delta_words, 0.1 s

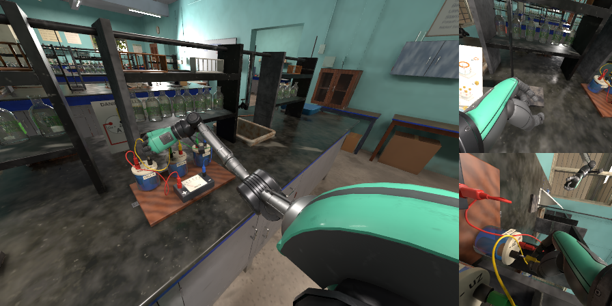R -297 311 514, -76 53 36, -42 1 -91, 1, tips 17 36 125, 16 59 125, 7 45 64, -10 43 57, -22 41 52. L -490 266 -10, 38 71 60, 85 -1 -53, 16, tips 15 -25 124, 15 -69 125, 6 -43 74, -10 -40 66, -21 -39 59. Base. Head -43 27. Camera 487, 3 50 86, 100 -5 0

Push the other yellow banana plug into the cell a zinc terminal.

R left 1 down 4 tipleft 1 close 1t500508498i501493498m500500500r500500500l501500500 L right 0 open 1t500500500i500500500m500500500r500500500l500500500 B500500500 E500500
